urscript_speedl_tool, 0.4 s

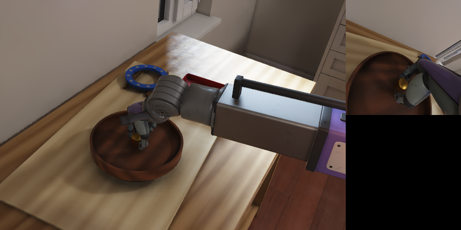R -26 635 695, 0 100 -2, -43 2 90, 36, tips 15 22 122, 24 72 123, 6 73 122, -9 31 78, -18 32 70. Base. Camera 1484, 6 62 78, 100 -10 0

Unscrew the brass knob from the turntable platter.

speedl(in_tool([0.001, 0.001, -0.001, 0.00, 0.00, 2.09]), a=5)
rq_move(188)
set_thumb([0.000, 0.015, 0.000])
set_index([0.000, -0.021, 0.000])
set_middle([0.000, -0.008, 0.003])
set_ring([0.000, 0.000, 0.000])
set_little([0.000, 0.000, 0.000])
set_base([0.000, 0.000, 0.000])
